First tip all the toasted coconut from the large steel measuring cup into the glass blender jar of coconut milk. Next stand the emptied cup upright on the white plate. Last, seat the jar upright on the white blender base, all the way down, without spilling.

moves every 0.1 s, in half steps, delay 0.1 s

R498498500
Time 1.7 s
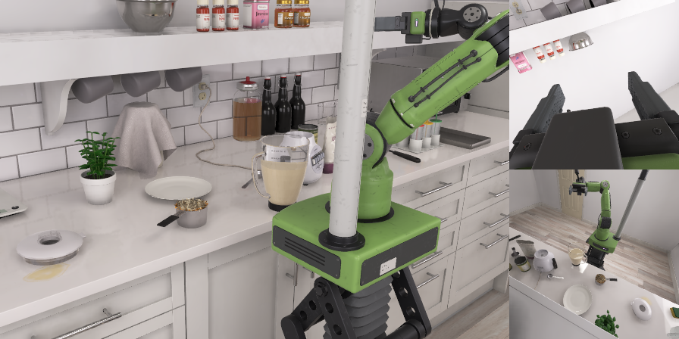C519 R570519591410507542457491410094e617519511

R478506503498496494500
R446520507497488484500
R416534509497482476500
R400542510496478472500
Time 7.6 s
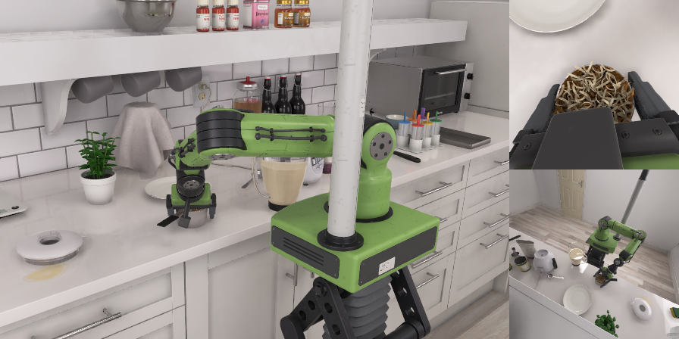C519 R460644583493575566599499510087e485564496

R502498500500500500460
R502498500500500500490
R502496500500500500490
R502492500500500500490
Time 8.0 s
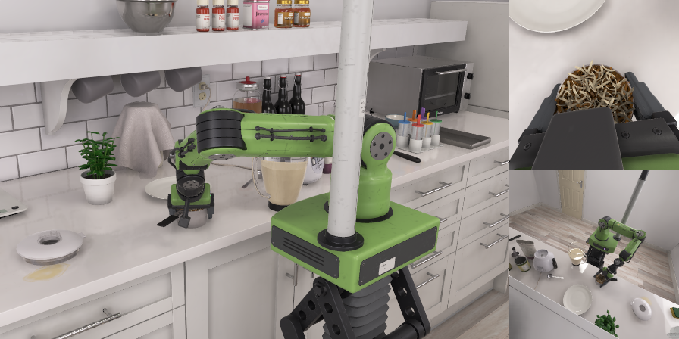C519 R460644583494575566599499510086e485564496

R502484498
R502474498
R502466500
R504460500
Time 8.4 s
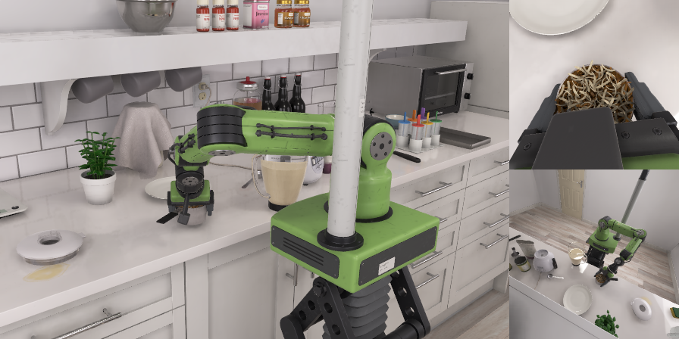C519 R460639583494575566599499511086e486561495

R504460500
R502472500
hold
hold
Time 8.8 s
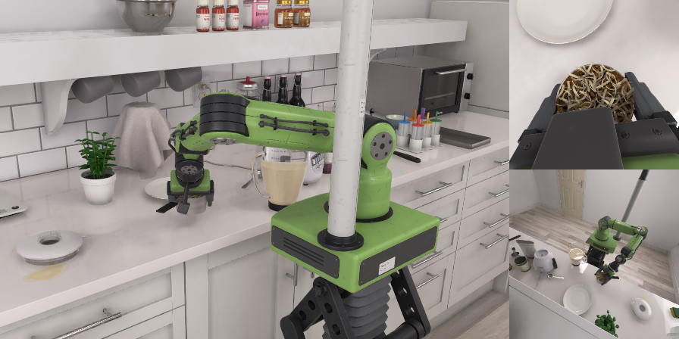C519 R460635583494575566599499510086e487556495

hold
R506474500500506500500
R510448501500510500500
R514428503500514500500
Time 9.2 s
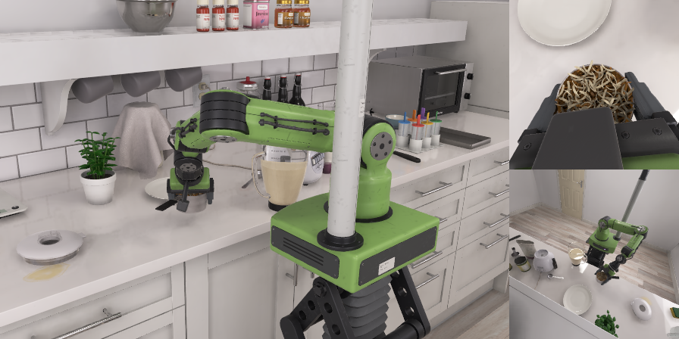C519 R460630583496575566600499507086e488553495

R520420507500518500500e516450503
R531410514500520500500e520446505
R543404517500520500500e523442509
R555406523500522500500e527440508
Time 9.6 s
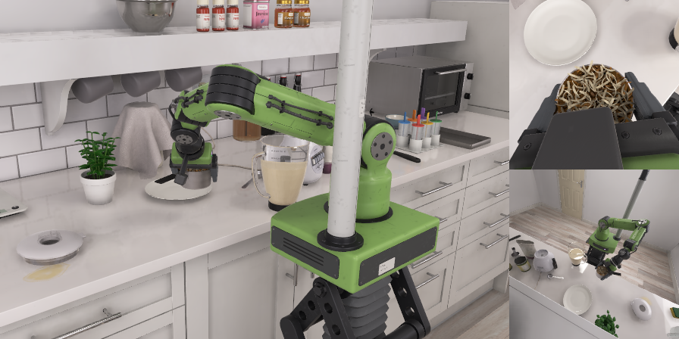C519 R467611586506575565600499492086e492541497

R566410524500522500500e527442508
R578420525500520500500e529450508
R584426527500518500500
R592440527500516500500
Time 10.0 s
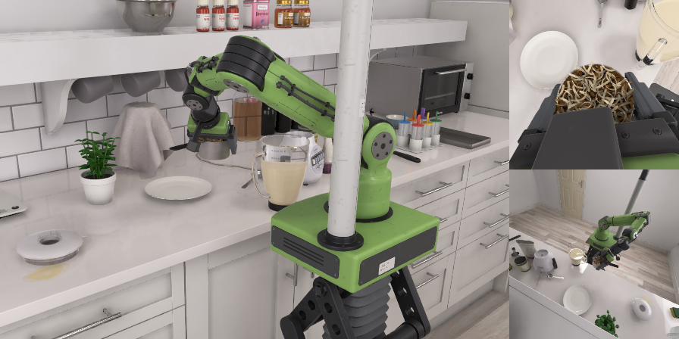C519 R481596591514576564598499480086e498530498

R598448524500516500500
R605458520500514500500
R609468516498512498500e522470507
R609480510490512495500
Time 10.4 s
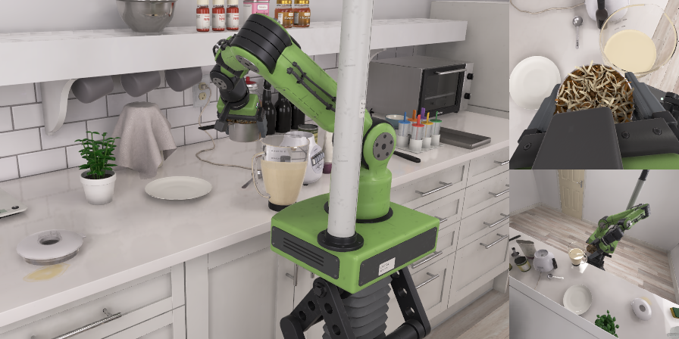C519 R504587595521576561595498470086e504521500

R607488506486510493500
R598498502484508493500
R588504499486506495500
R572506496488506497500
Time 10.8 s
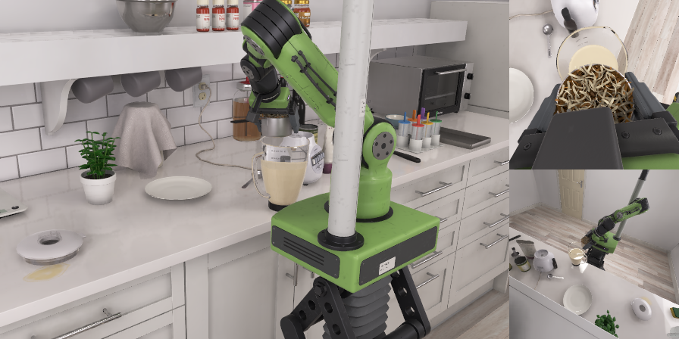C519 R522587596527581552593491465086e508515506

R558506495490504497500
R536502496
hold
hold
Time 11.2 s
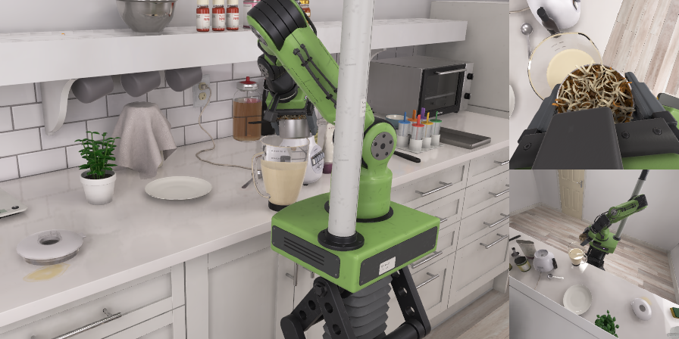C519 R529589595529583548593488464086e510513508

hold
hold
hold
hold
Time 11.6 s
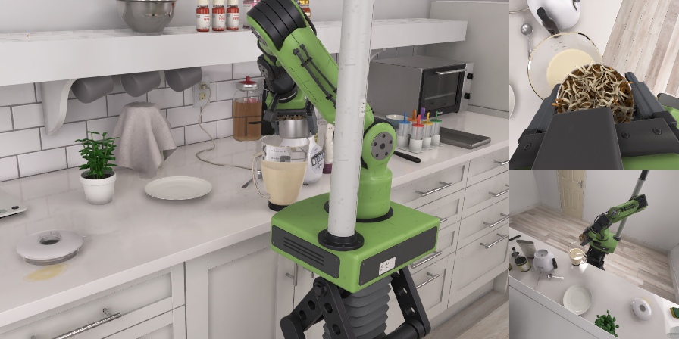C519 R529589595529583548593488464086e510513508

hold
R508494498488494497500
R512488497475486491500
R514486499467482490500
R514486501467482488500
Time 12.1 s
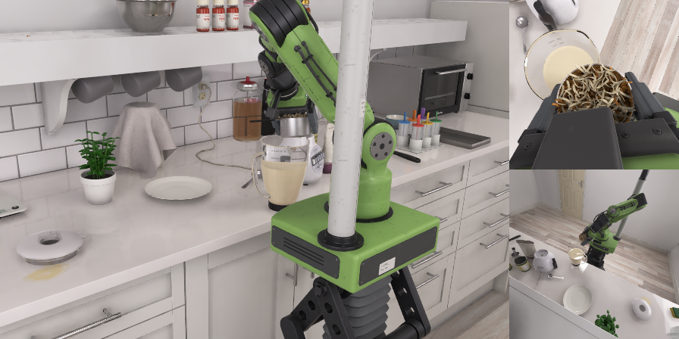C519 R530587594529587540594481472086e512509513

R514488501469482486500
R514488499469482486500
R512490501469482486500
R512492503471484484500
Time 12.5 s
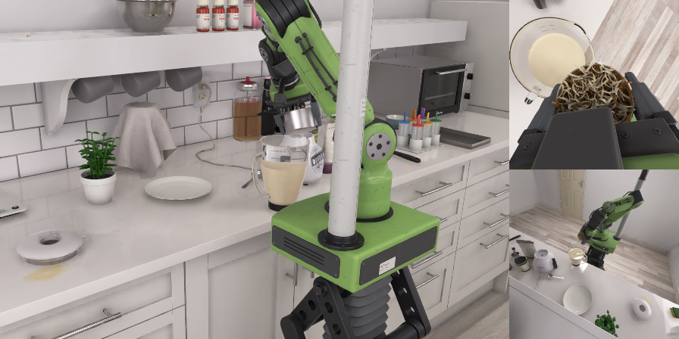C519 R533585595535591522594466493086e513508522

R512494503471484482500
R512496503471484482500
R510498505471484480500
R510500505473486480500
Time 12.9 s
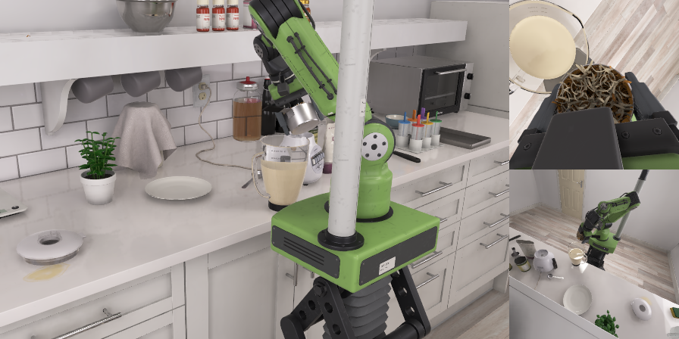C519 R534585596546589507588454512086e508511531

R510500505473486480500
R510500507473486478500
R508500508473486478500
R506500508475486477500
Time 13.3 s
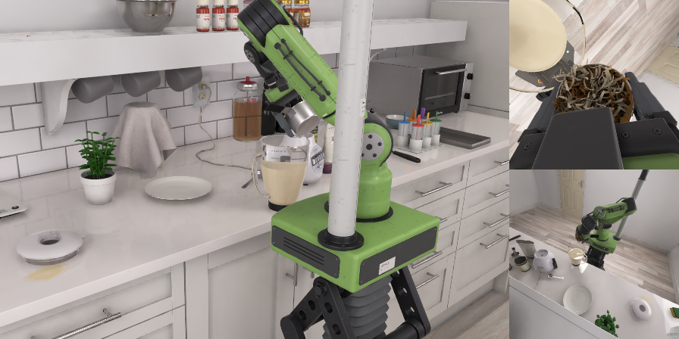C519 R536585597558582497579446528086e502518539

R504498508475486475500
R505498510474486473500
R505498510474488473500
R503496510476488473500
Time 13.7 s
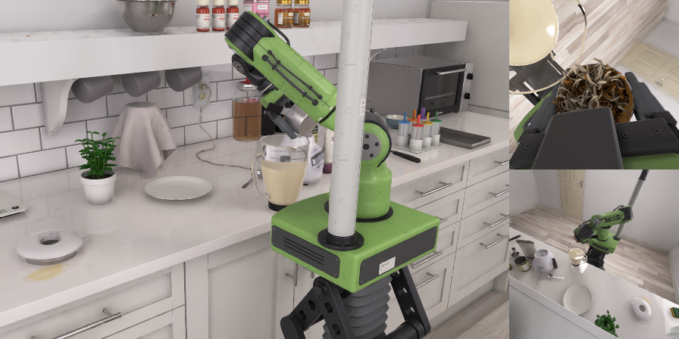C519 R536585599574567488563439549086e496528545

R501492510476488473500
R501490510478488473500
R501488510478490471500
R499484510478490469500
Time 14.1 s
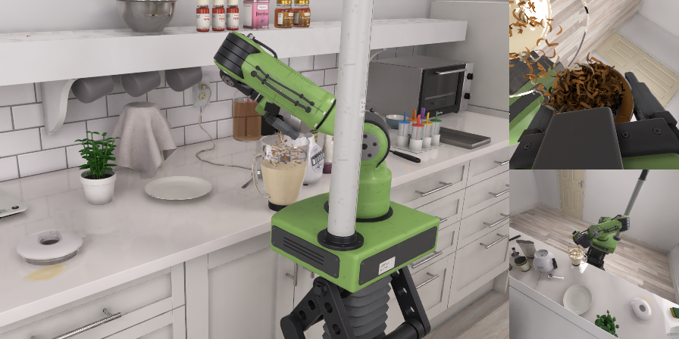C519 R535584601585551485548438562086e490539549

R499484510478490469500
R497486510478490471500
R496486508478492469500
R494486508478492469500
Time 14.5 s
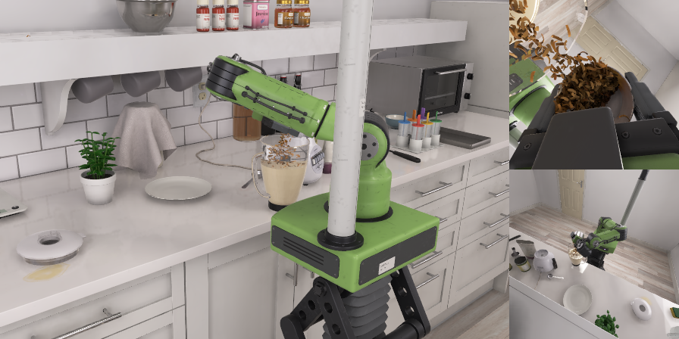C519 R534581603595526485528441576086e485552551

R494488508480492467500
R495488510480492467500
R492490508480492467500e492568508
R492490508482492469500
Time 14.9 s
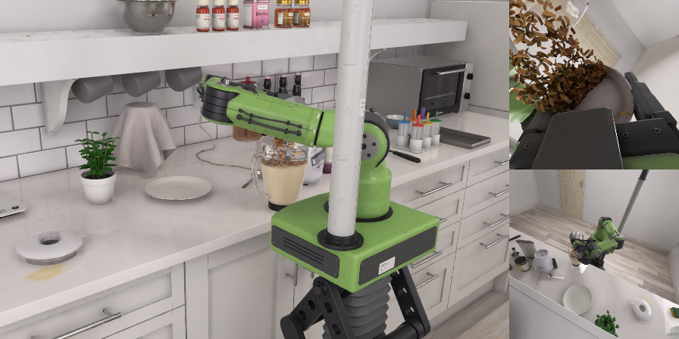C519 R532579605599501489510449585086e483566552

R492492508482494467500
R492492508482496469500
R496494504489498481500
hold
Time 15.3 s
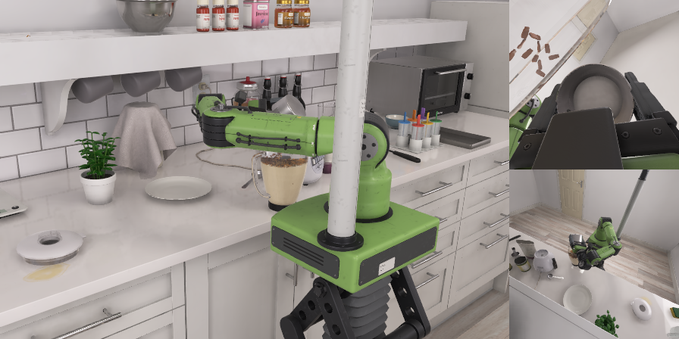C519 R530578607598481493498458591086e483578553

R504498500
hold
hold
R488494503507488518500
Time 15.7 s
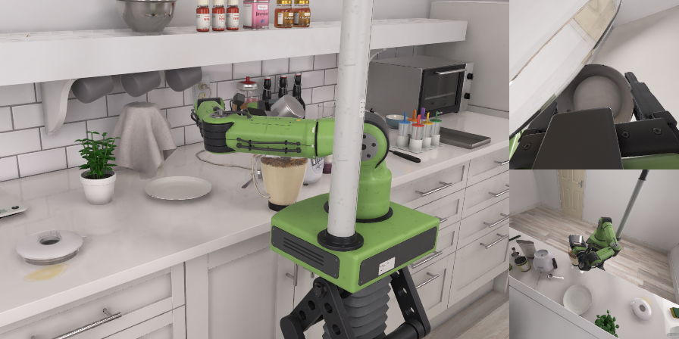C519 R530578607598480493498458591086e483578553

R470494504516478533500
R456496505519474543500
R452504509517474545500
R451512515515474547500
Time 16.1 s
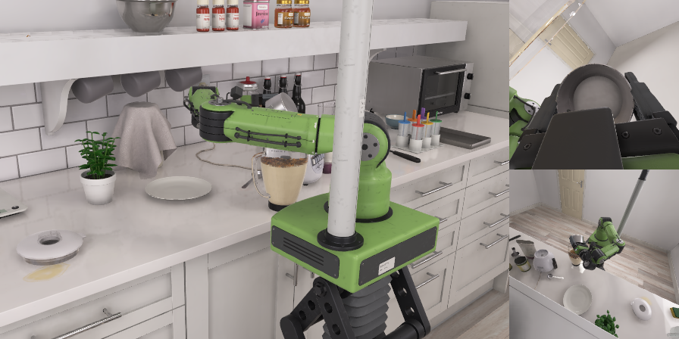C519 R521578608599507509496447584086e481564546

R447518519513476547500
R441524520511476547500
R439528522509476550500
R437534522507478550500
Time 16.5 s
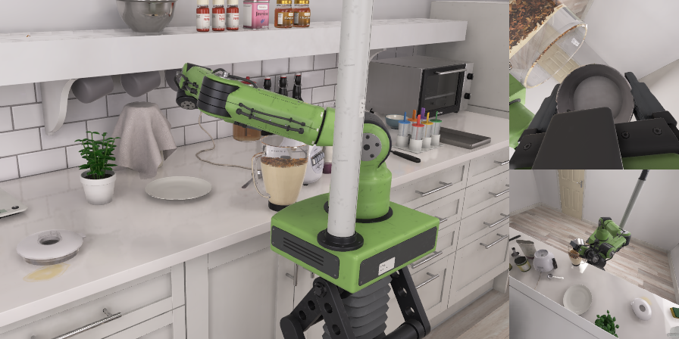C519 R509583613589538527501439579086e483551541

R433538524505478550500
R431544526503478550500
R429548524501478550500
R427550524499480550500
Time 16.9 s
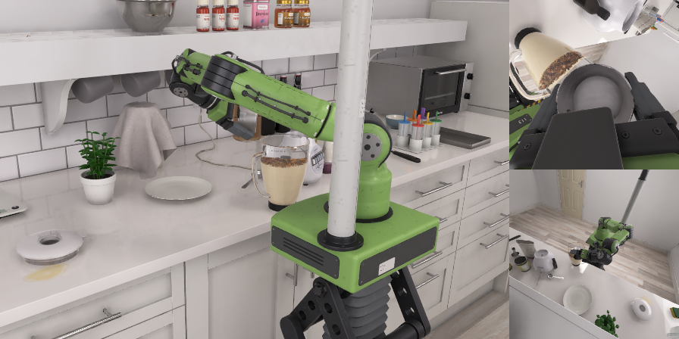C519 R496591617569561539510439578086e486543540

R425552524497480550500
R425556526495480552500
R427558524495480552500
R427560524493482552500
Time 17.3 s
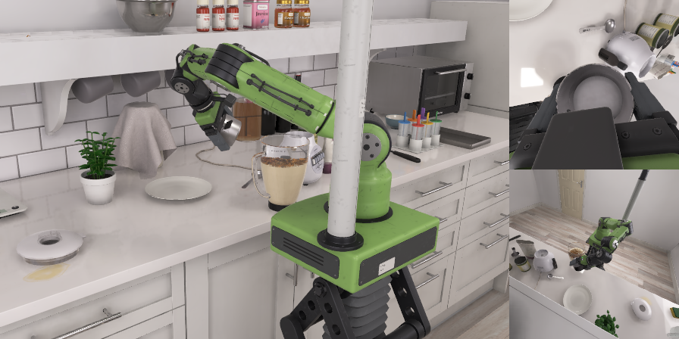C519 R478604623532583546521447582086e488539543

R427560522491482551500
R429560520489482551500
R433560518487482551500
R437560518485484551500
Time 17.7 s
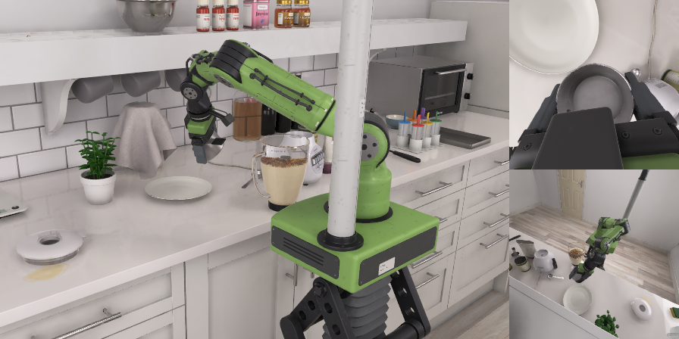C519 R462617627495591541527462588086e491539552

R439558516485486551500
R443556513483486551500e514540569
R448554509481486551500
R454552507481486551500
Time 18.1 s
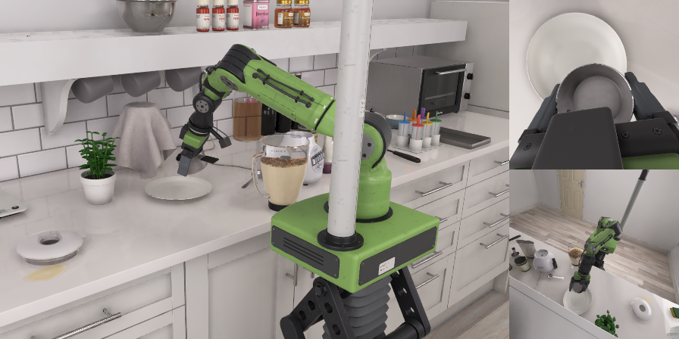C519 R450628630464588530529479594086e494546565

R460548506481488547500
R472546506484490535500
R482544505491492521500
R492538500496496508500
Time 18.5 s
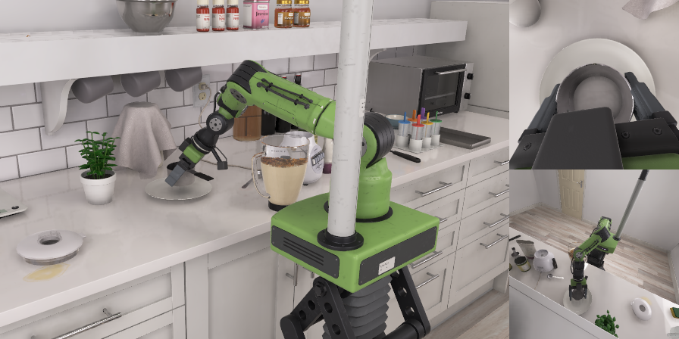C519 R441638632437576516524499597086e499557578

R500530500
hold
R504504500
hold
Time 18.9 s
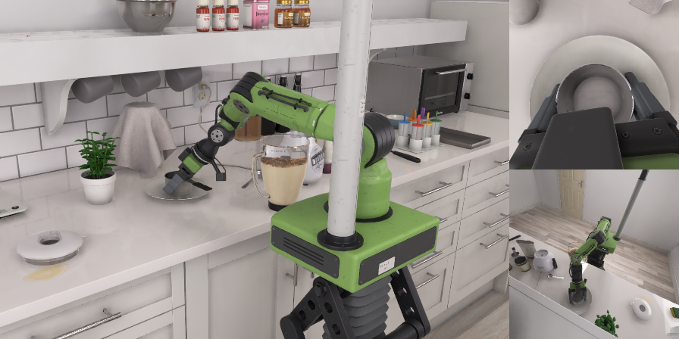C519 R440642632436575516523499597086e500561580

hold
R504500500500500502510
hold
hold
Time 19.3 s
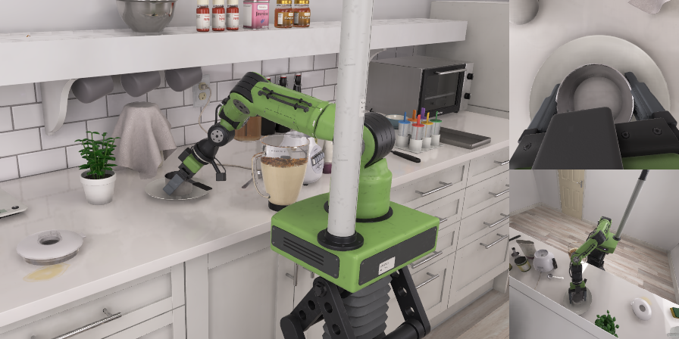C519 R441643632436575516523500597094e500561580

hold
R508488498
R518470495
R530448492498502500500
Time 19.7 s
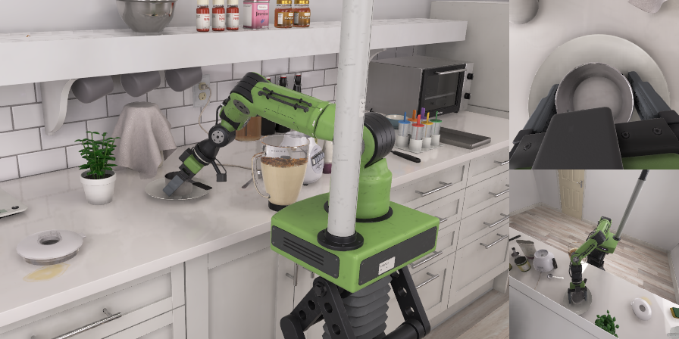C519 R442641631436575516523499597094e500559579

R541434490498506500500
R547426489494518500500
R551422489488538499500e499418452
R553424489484552499500
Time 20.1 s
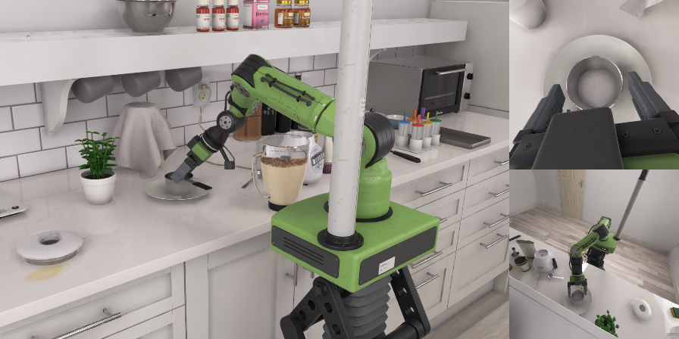C519 R451627630438576521537504593094e500543573

R555428489484556497500
R555434489484558497500
R555438489482558497500
R553444485482558497500
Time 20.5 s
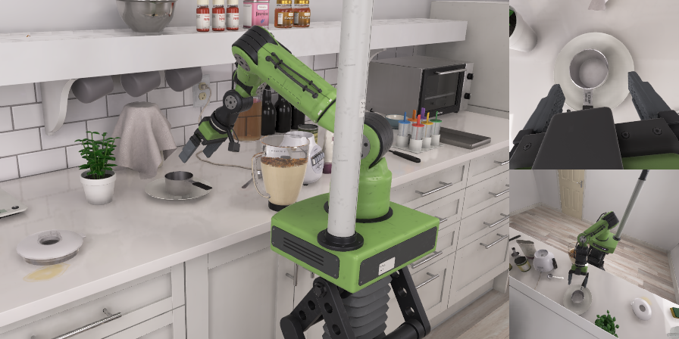C519 R461613627451580534570513570094e502527560

R553446485484558495500
R553450481484558493500e511458443
R555454481484558493500e513466449
R555460479482558495500e516470459
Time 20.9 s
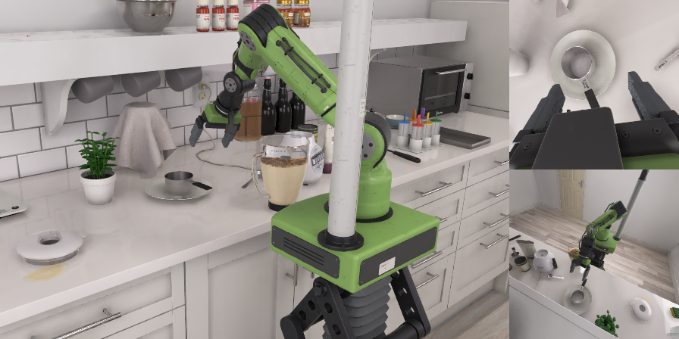C519 R472603623469586541592517535094e506518549

R555464477482558495500
R554466473482558495500
R554470469482558495500
R554474467482558495500
